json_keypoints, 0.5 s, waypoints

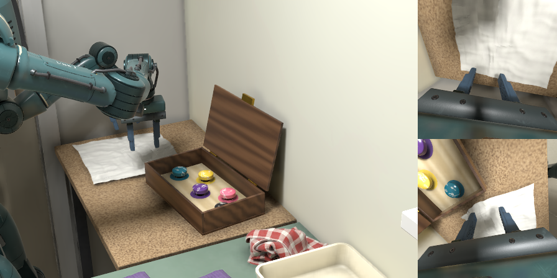R 421 112 89, 0 4 -100, -100 7 0, 51. L 414 318 67, 22 3 -97, -97 10 -22, 50. Base. Camera 121 -1456 841, 26 87 -43, 95 -30 -3
{"right": {"points": [420.5, 107.4, 208.7, 455.8, 109.4, 88.7, 385.3, 114.7, 88.8]}, "left": {"points": [387.0, 314.1, 183.5, 379.8, 321.5, 58.9, 447.9, 314.6, 74.2]}, "base": [0.0, 0.0, 0.000]}

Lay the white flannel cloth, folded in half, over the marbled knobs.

{"right": {"points": [405.0, 123.9, 164.8, 439.9, 119.7, 44.8, 369.7, 127.8, 44.9]}, "left": {"points": [374.2, 330.2, 162.6, 353.8, 336.7, 39.4, 423.2, 329.9, 47.6]}}
